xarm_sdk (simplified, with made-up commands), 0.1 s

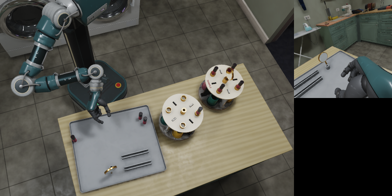R 470 -309 959, 74 -1 -67, -2 -100 0, 18, tips 15 24 124, 15 70 126, 7 44 74, -10 40 66, -21 39 60. Base. Camera 853 -566 2175, -23 35 -91, 75 66 7
arm.set_servo_cartesian([469.8, -309.4, 959.1, 179.8, -48.0, -0.7])
arm.set_gripper_position(160)
arm.move_thumb(15.4, 23.9, 124.3)
arm.move_index(15.2, 70.4, 125.5)
arm.move_middle(6.6, 43.5, 74.1)
arm.move_ring(-9.8, 39.9, 66.0)
arm.move_little(-21.5, 39.2, 59.6)
base.move(0.0, 0.0, 0.0)

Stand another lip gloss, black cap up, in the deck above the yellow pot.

arm.set_servo_cartesian([443.2, -357.3, 946.5, 179.5, -47.8, -5.5])
arm.set_gripper_position(162)
arm.move_thumb(15.8, 24.4, 124.2)
arm.move_index(15.1, 70.2, 125.5)
arm.move_middle(6.6, 43.7, 73.6)
arm.move_ring(-9.9, 40.1, 65.5)
arm.move_little(-21.1, 39.1, 59.3)
base.move(0.0, 0.2, 0.0)
